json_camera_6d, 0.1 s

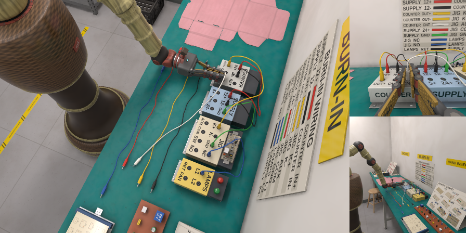R 192 -172 950, 93 34 -16, -37 85 -37, 10. Base. Camera 895, -5 -39 -92
{"arm": {"position": [0.192, -0.172, 0.950], "rotation": [-0.010, -0.399, -0.917, -0.373, 0.852, -0.367], "gripper": 0.010}, "base": [0.000, 0.000, 0.000]}

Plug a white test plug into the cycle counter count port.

{"arm": {"position": [0.192, -0.173, 0.951], "rotation": [-0.007, -0.399, -0.917, -0.378, 0.850, -0.367], "gripper": 0.020}, "base": [0.000, 0.000, 0.000]}
